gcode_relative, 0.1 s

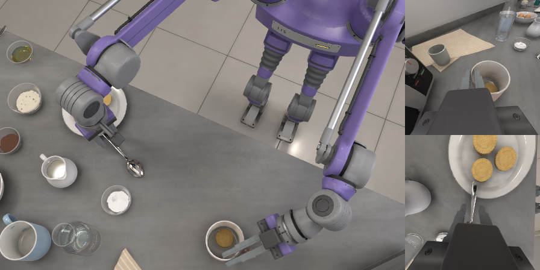R 643 -343 39, 0 -1 -100, -93 38 0, 30. L 776 54 88, 66 -56 -50, -64 -76 1, 9. Camera 818 24 951, -30 -16 -94, -43 90 -2

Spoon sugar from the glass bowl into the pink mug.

T1 G91 G1 X0.0 Y-0.3 Z-6.4
T2 G91 G1 X0.0 Y0.0 Z0.0 A0.0 B0.0 C0.0 S0.0
